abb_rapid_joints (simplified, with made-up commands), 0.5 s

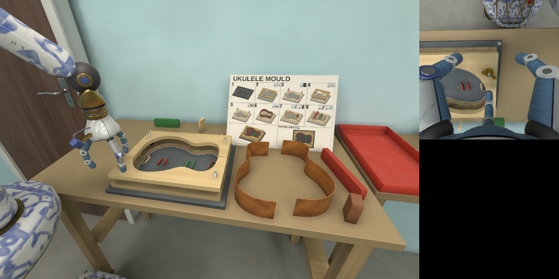R joints 10 6 -31 132 4 43 -103, 300 -202 109, 0 0 -100, 52 86 0, 104, tips 0 -60 147, 52 30 147, -52 30 147. Torso joints 500. Base. Camera -118 -612 463, 84 20 -51, 21 -98 -4
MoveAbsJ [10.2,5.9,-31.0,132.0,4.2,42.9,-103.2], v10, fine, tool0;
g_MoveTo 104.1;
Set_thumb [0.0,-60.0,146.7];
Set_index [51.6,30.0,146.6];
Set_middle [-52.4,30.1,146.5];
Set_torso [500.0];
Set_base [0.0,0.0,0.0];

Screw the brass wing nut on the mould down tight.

MoveAbsJ [13.2,9.9,-26.5,129.3,6.3,42.0,-130.1], v50, fine, tool0;
g_MoveTo 66.7;
Set_thumb [0.0,-46.6,146.7];
Set_index [32.3,18.5,138.6];
Set_middle [-32.6,18.5,138.5];
